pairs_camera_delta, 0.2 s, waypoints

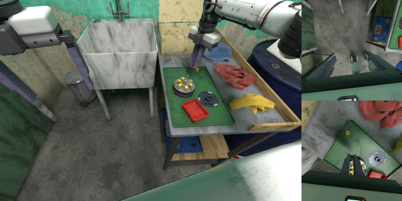R 224 -182 644, -1 64 77, 54 65 -53, 13. L -227 -28 318, 0 63 78, 96 -22 17, 128. Camera 489, 0 -63 -78

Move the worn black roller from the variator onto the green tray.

R: position x=+4 y=+31 z=+57 rotation rx=+0.8 ry=+0.1 rz=-0.5 grip=-12 | L: position x=+0 y=-1 z=+1 rotation rx=+0.0 ry=+0.0 rz=+0.0
